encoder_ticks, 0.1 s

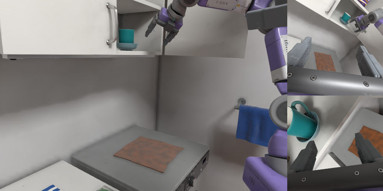R joints 38 0 37 82 120 -67 85, 452 -455 585, 45 -62 -64, -89 -26 -37, 80. L joints -38 -40 -14 134 45 28 133, 291 77 605, 59 -81 -7, -71 -56 42, 94. Torso joints 261. Camera 501 447 529, 0 -98 -22, -100 -1 3
2484,2043,2471,2977,3412,1291,3019,80,1620,1589,1885,3569,2557,2368,3567,94,261

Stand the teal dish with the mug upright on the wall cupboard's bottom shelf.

done
